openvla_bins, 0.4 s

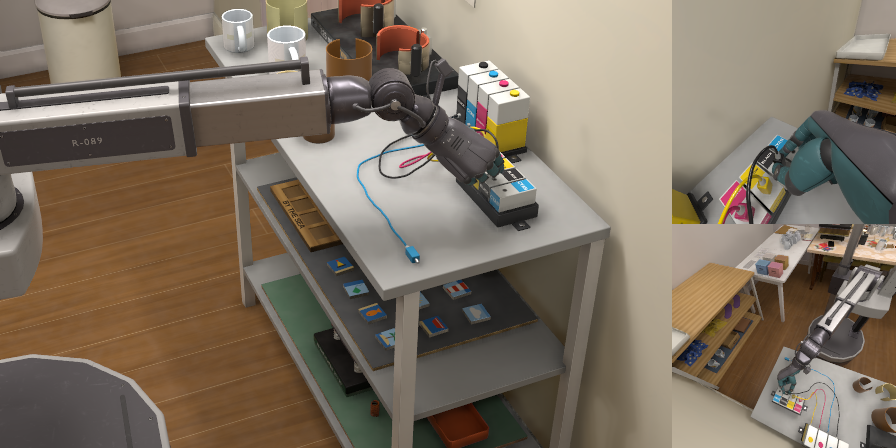R 258 -98 1842, 45 27 85, 67 53 -52, 0, tips 15 38 121, 16 61 122, 7 33 70, -8 28 64, -17 31 56. Base. Camera 1105, -1 -80 -59

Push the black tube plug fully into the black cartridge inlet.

128 129 129 128 128 128 0 128 128 128 128 128 128 128 128 128 128 128 128 128 128 128 128 128 128
